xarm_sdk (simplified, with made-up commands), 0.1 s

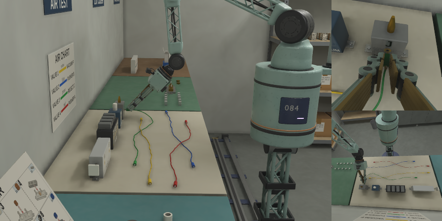R -293 -722 916, -1 -69 -72, -100 2 0, 11. Base. Camera 1775 -593 1484, -96 2 -27, 2 100 2
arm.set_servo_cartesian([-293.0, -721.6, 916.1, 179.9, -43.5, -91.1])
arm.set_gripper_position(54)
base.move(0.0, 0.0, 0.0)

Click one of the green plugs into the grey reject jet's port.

arm.set_servo_cartesian([-292.4, -730.2, 917.1, 179.9, -43.6, -91.1])
arm.set_gripper_position(0)
base.move(-0.2, -0.1, 0.0)
